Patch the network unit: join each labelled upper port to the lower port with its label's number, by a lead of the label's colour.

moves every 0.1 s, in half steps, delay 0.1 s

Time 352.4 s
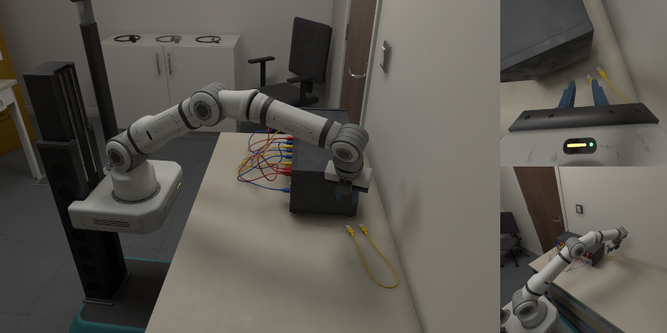C531 R564664469513593534593501463030e473599495

R518558492499480498500
R508526499499492498500
hold
R500498500500500500500
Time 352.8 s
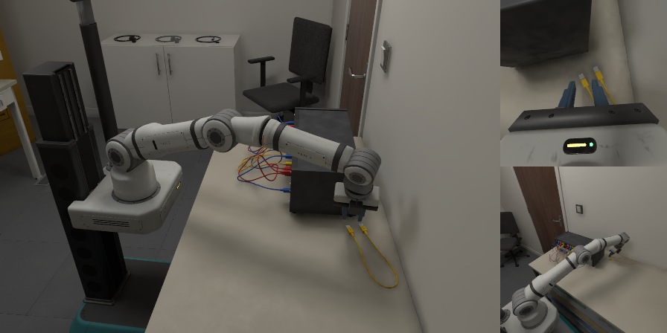C531 R567675468508593536597500476030e481616491

hold
hold
hold
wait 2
R502522499500496500500
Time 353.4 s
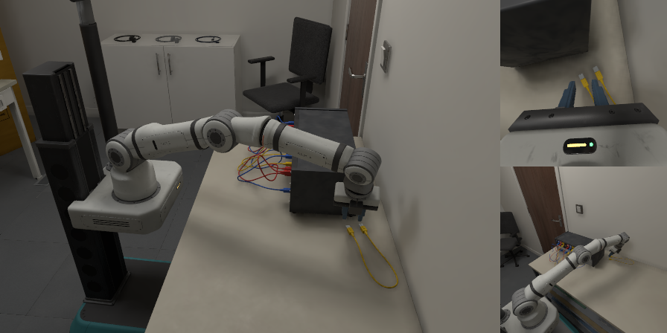C531 R567675468508593536597501476030e481616491

R502544499500492500500
R502554499500492500500
R500544500
R497534499
